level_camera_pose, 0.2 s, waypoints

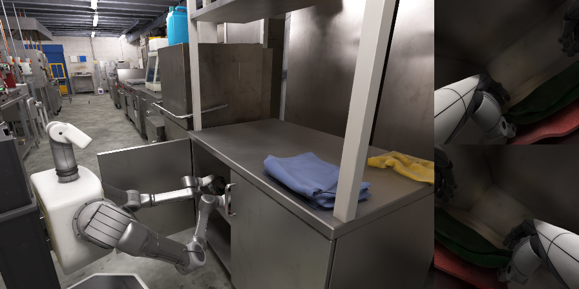R 106 783 1221, 55 77 33, 66 -64 40, 49, tips 13 18 134, 25 83 135, 6 83 135, -11 84 131. L 4 783 1409, 57 77 30, -68 64 -36, 49, tips 13 -18 134, 25 -84 135, 6 -83 135, -11 -83 131. Base. Camera 1280, -1 32 95, 100 2 0
R526696555555577533566436540049t500500500i500500500m500500500r500500500 L501696602557577530432564464049t500500500i500500500m500500500r500500500 B500500500

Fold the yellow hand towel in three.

R518695550555577533566436540049t499500500r500499500 L492695597557577530432564464049i499499500 B499500501
